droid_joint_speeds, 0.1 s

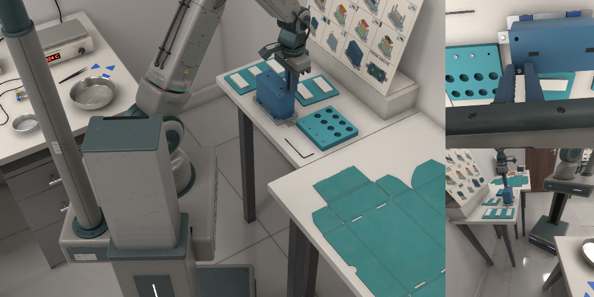R joints 48 31 5 109 -4 40 -163, 403 -340 914, 0 0 -100, 85 52 0, 11. Torso joints 525. Base. Camera -835 -232 1899, 71 6 -70, 2 -100 -6

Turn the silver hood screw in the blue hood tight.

[-0.10, 0.00, -0.13, -0.01, 0.11, 0.00, 0.43, 0.90, 0.000, 0.000, 0.000, 0.00]
